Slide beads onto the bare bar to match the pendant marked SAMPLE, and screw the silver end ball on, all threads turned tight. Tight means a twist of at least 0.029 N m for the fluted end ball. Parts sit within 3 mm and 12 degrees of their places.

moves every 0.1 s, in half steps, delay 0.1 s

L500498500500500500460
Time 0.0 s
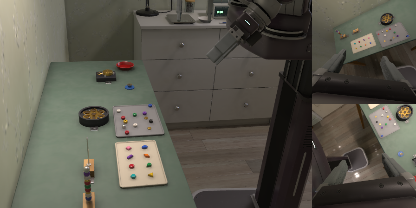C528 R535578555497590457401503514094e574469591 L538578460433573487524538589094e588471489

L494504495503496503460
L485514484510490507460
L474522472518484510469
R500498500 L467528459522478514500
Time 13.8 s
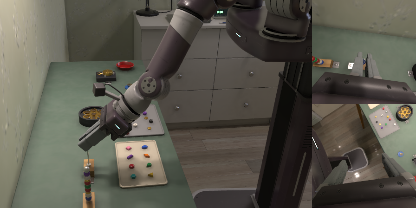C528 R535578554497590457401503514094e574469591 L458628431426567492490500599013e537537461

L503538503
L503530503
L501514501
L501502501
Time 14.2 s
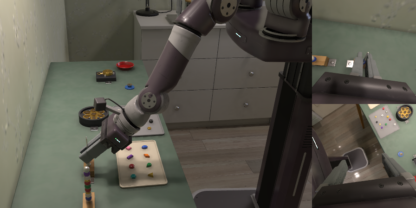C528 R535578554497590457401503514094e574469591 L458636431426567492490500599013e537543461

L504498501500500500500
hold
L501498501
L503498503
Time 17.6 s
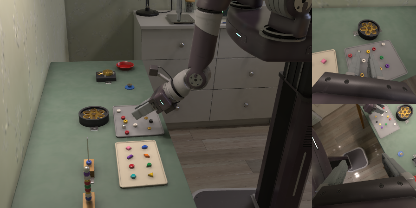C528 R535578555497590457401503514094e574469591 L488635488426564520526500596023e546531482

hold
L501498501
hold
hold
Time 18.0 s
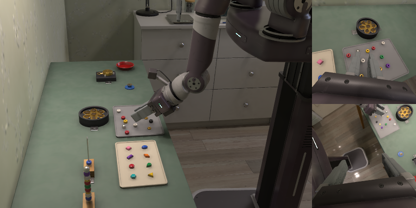C528 R535578555497590457401503514094e574469591 L488636488426563521527500596023e545532482

L499502501
L497506503
L496506504
L496506504
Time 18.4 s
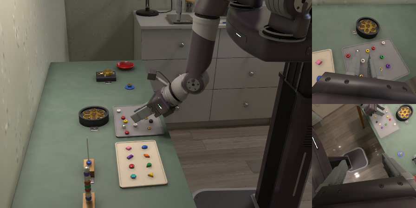C528 R535578555497590457401503514094e574469591 L487637489426563521527500596023e545533482

L497506503
L497506503
L497506503
L499508501
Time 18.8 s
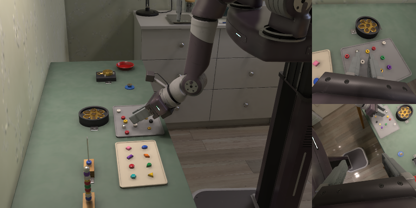C528 R535578555497590457401503514094e574469591 L486639489426563521527500596023e544535482

L500508503
L500508503
L501508501
L501508501
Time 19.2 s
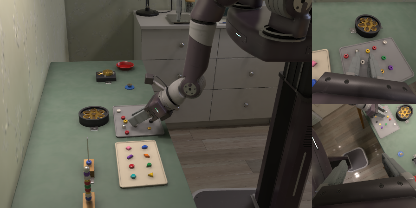C528 R535578555497590457401503514094e574469591 L485641490426563521527500596023e543537483

L501508501
L501508501
L503508500
L503508500
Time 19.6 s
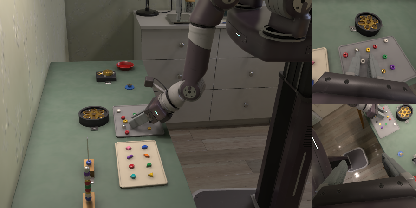C528 R535578555497590457401503514094e574469591 L485643490426563521527500596023e543539483

L503510500
L503498500
L504498501
hold
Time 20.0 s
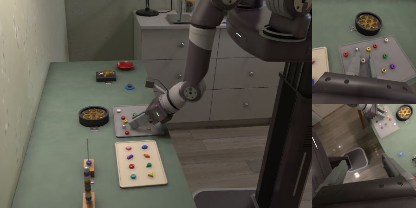C528 R535578555497590457401503514094e574469591 L486643489425563521527500596023e543539482

hold
hold
hold
L501498501500500500477
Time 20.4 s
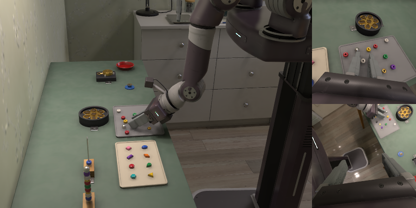C528 R535578555497590457401503514094e574469591 L486643490426563521527500596023e543539482

hold
hold
hold
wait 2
L501478499500496500500
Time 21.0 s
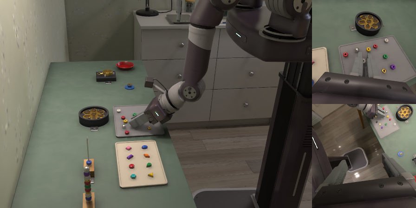C528 R535578555497590457401503514094e574469591 L485643490426563521527500596012e543539482

L500454492500492500500
L493440472499490499500
L483434450499486501500
L478442429500484500500
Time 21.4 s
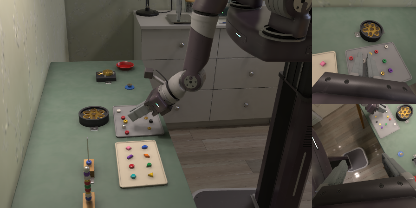C528 R535578555497590457401503514094e574469591 L484632483424563515519500598012e545529482

L474454415500484500500
L471458409500484500500
L471458409500484500500
L473462408497484500500
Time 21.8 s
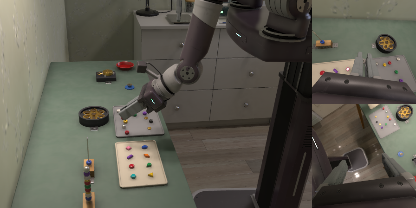C528 R535578555497590457401503514094e574469591 L478622464423564507508499600012e547522474

L473466408497484500500
L473474408500484500500
L471478404500484500500
L468484410499484501500
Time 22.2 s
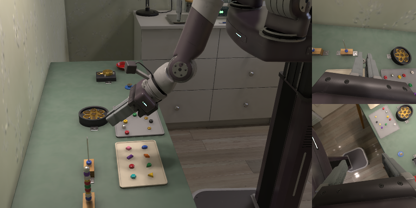C528 R535578555497590457401503514094e574469591 L472617443423564498496499600012e546521466

L468490422499486501500
L465494449
L468500479
L480500495499498499500
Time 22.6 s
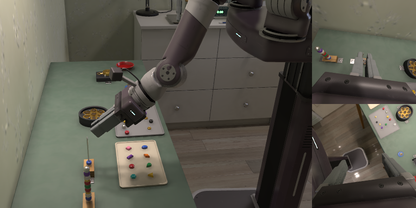C528 R535578554497590457401503514094e574469591 L464616431423563493490499600012e543525462

hold
hold
hold
hold
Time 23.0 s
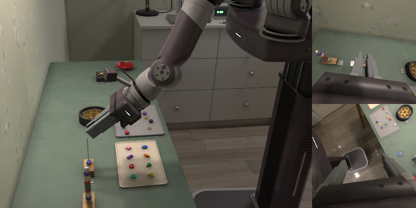C528 R535578555497590457401503514094e574469591 L464616431423564492490500599012e543525462

hold
L499498501
L496498502
L493498502
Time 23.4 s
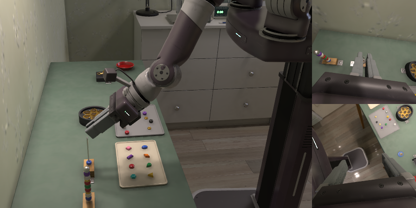C528 R535578554497590457401503514094e574469591 L463616431424564492490500599012e542525462

L492498503
L492498503
L490496502
L490498502
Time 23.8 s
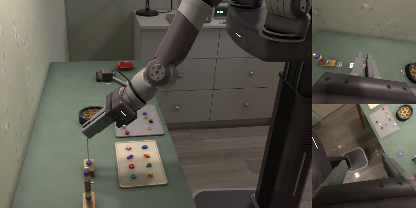C528 R535578555497590457401503514094e574469591 L461616431424564492490500599012e541526462

L493500502
L496504502
L499506501
L501508501
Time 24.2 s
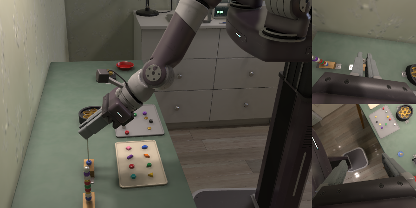C528 R535578555497590457401503514094e574469591 L459617431423564492490500599012e540527462

L503508503
L503506503
hold
hold
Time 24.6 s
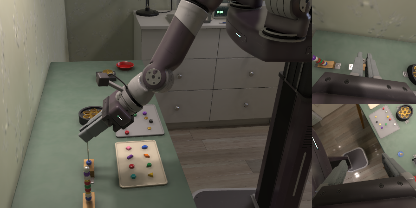C528 R535578555497590457401503514094e574469591 L459619431423564492490500599012e540529462

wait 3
L501496501
hold
L503496503
hold
hold
L501518501
L501538501
